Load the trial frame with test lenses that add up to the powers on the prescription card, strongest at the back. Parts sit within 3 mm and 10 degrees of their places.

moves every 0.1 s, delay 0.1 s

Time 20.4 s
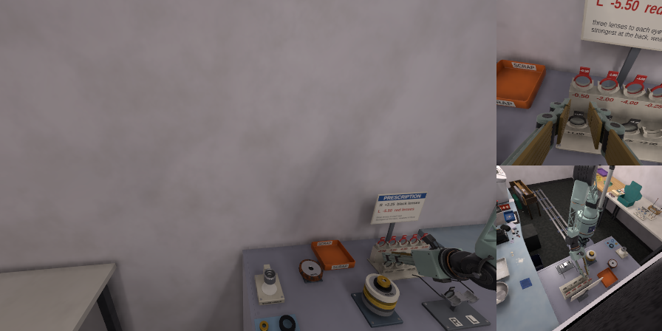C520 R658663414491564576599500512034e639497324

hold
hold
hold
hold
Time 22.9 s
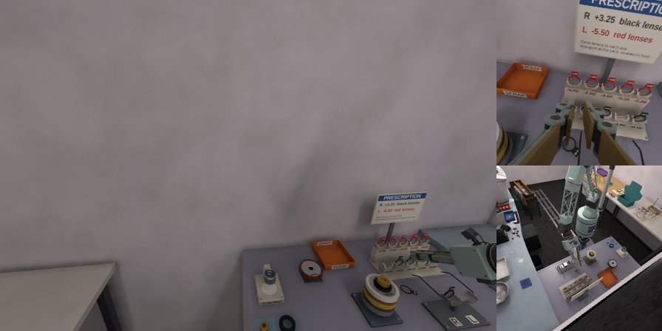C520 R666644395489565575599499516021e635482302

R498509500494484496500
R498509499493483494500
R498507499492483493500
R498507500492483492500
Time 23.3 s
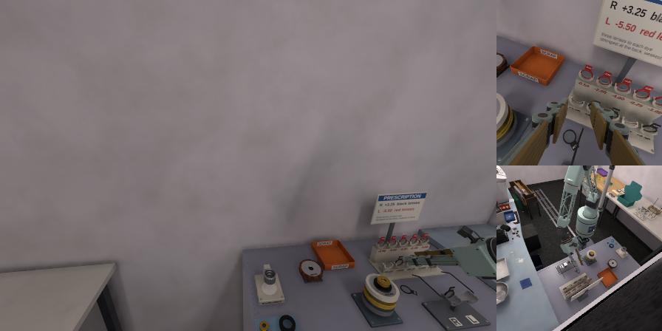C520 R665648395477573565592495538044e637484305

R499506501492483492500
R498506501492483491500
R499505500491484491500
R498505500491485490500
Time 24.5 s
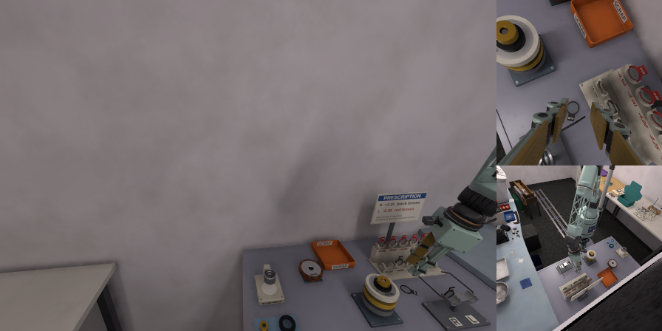C520 R664655395484597516540492591044e624486322

R499508500492485488500
R498510500492486489500
R498518500492488491500
R498527501494491493500
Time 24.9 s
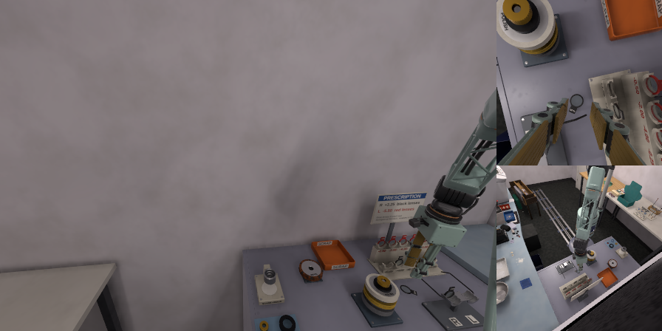C520 R664658395495600505522497597044e619487327

R499534500497495496500
R499535499
R499531500
R499525500
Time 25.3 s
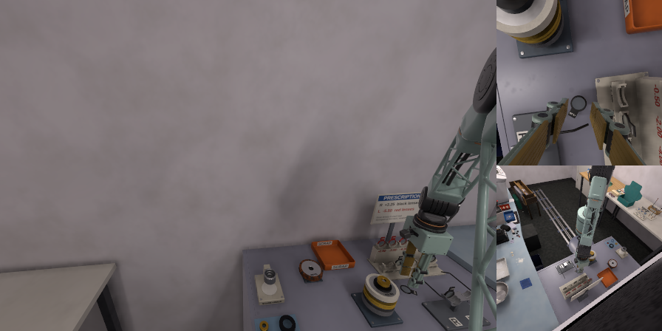C520 R663671395500600500516500599044e620493335

R500516500
R500510499
R500505499
hold
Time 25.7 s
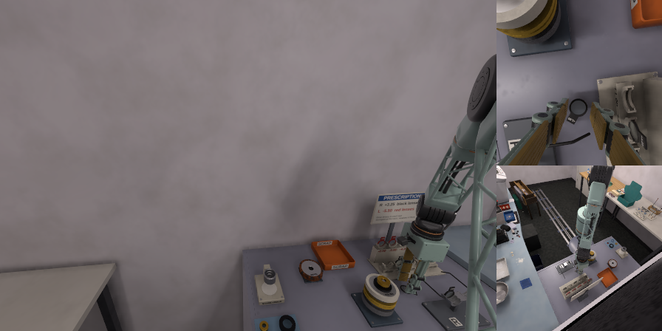C520 R663678395500600500516500599044e623498339

R500500500
hold
hold
R500502500
R500505500499501500500
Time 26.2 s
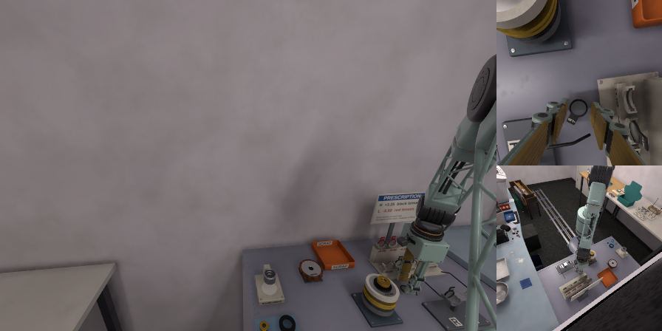C520 R663678395500600500516500599044e623498339

R500507500
R500506500
R500505500
R500505500
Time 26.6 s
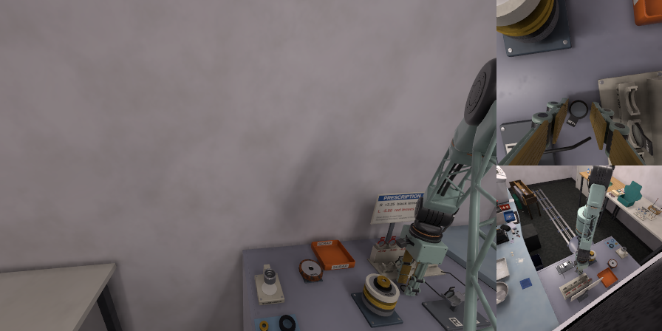C520 R663680395500600500517501599044e624499340

R500505500
R500504500
R500503500
R500500500
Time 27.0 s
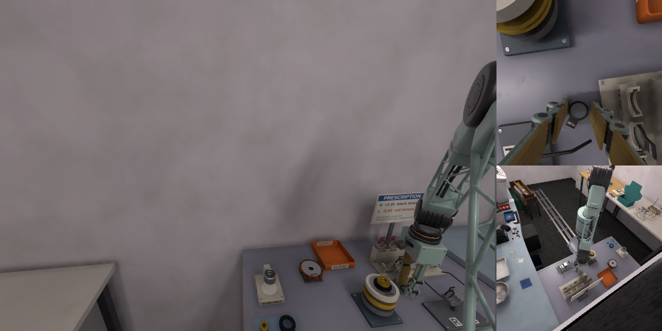C520 R663682395500600500517500599044e624501341

hold
hold
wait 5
R500500500500500500488
hold
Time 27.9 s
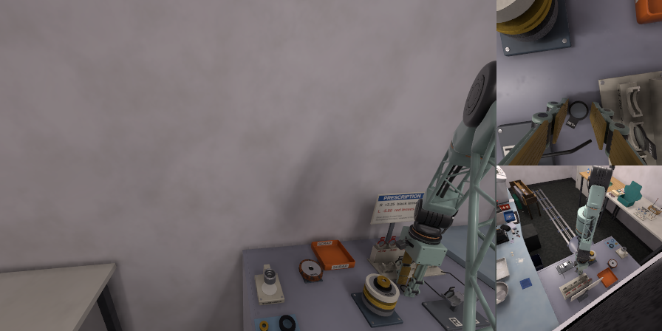C520 R663682395500600500517500599044e624500341

hold
hold
R499500500
R495498499500500500493
R491496499500502500504
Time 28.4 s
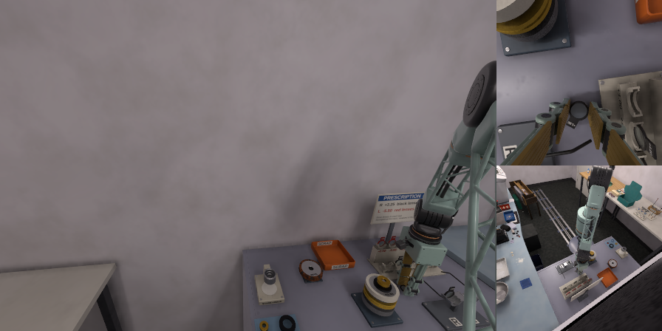C520 R663682395500600500517500599036e624500341

R488495499500507500500
R488497499500511500500
R488499498500514500500
R488500498500515500500
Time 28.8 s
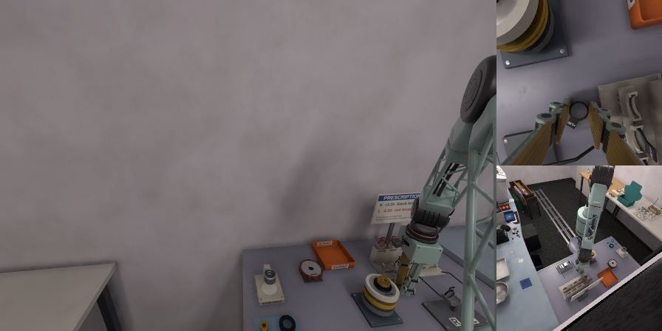C520 R659681395500600500528500596036e620498341

R489500499500515501500
R491500499500513501500
R492501499500511501500
R492500499500509500500
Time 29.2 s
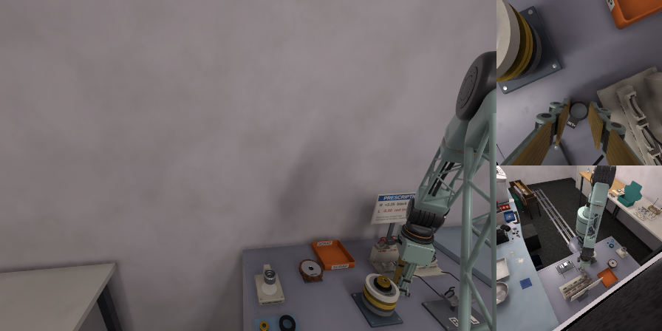C520 R654680394500600500546500589036e618497341

R493500500500507500500
R493500499500505500500
R494501499
R494500499500501500500
